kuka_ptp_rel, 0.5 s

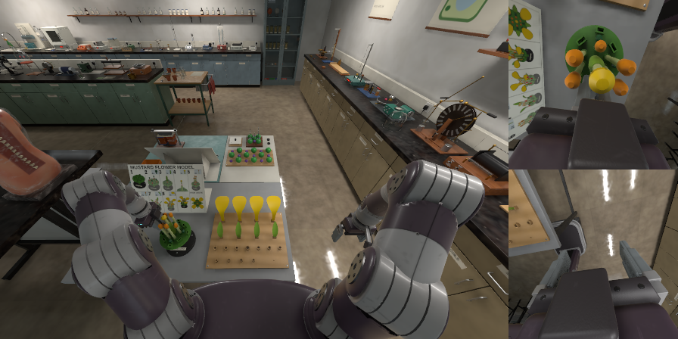R joints 36 7 41 105 0 27 -36, 315 -374 229, 0 0 -100, 0 -100 0, 94. L joints 40 36 34 75 13 43 -140, 398 423 174, 0 -21 -98, -100 0 0, 15. Torso joints 832. Base. Camera 24 0 900, 71 0 -70, 0 -100 0

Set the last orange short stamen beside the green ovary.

L: PTP_REL {A1 -0.07, A2 0.36, A3 0.14, A4 -0.17, A5 0.06, A6 -0.40, A7 -0.03}
L: GRIP(29.6)
